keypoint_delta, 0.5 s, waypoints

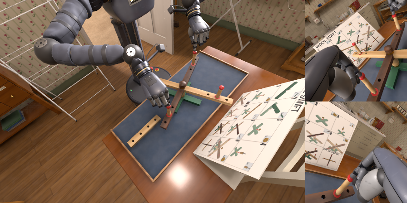R -10 458 266, 27 92 -28, 42 -38 -83, 0, tips 21 44 80, 17 47 124, 6 43 75, -10 40 66, -22 38 60. L 142 457 562, -1 92 -39, -26 38 89, 0, tips 21 -44 80, 17 -47 124, 6 -44 75, -10 -40 67, -22 -39 60. Base. Camera 659, -12 85 52, 99 14 0

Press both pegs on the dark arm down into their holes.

R501517499498500501498501500t501501500i499502501m500500500r500500501l500500500 L500518499501500501501500501t501499500i499497501m500501500r500500500l500500500 B500500500
